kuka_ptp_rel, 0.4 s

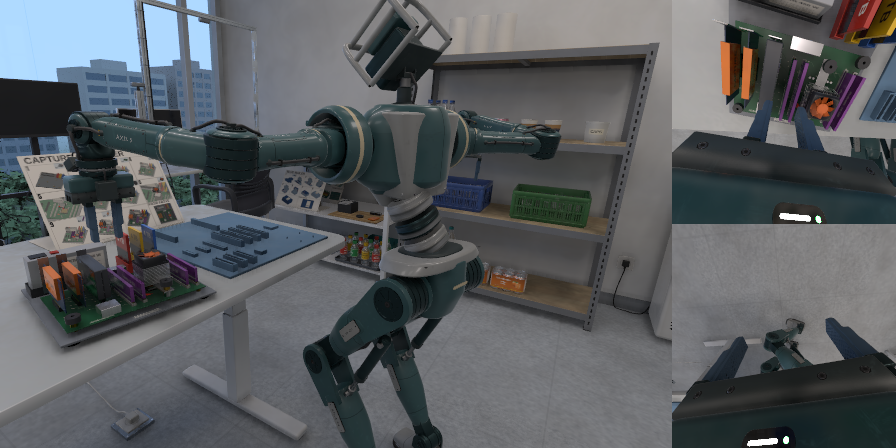R joints 92 135 -77 131 -81 101 -118, 141 -498 188, 1 1 -100, -91 -42 -1, 110. L joints 90 111 -83 85 90 -95 -20, 221 676 161, 1 1 -100, 11 -99 0, 32. Torso joints 309. Base. Camera -645 826 413, 72 -64 -28, -66 -75 3

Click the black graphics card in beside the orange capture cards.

R: PTP_REL {A1 0.00, A2 0.09, A3 -0.58, A4 0.13, A5 -0.38, A6 -0.44, A7 -0.03}
L: PTP_REL {A1 -1.96, A2 8.64, A3 7.44, A4 15.30, A5 3.90, A6 -5.31, A7 7.20}
SET_torso({t1 2.7})
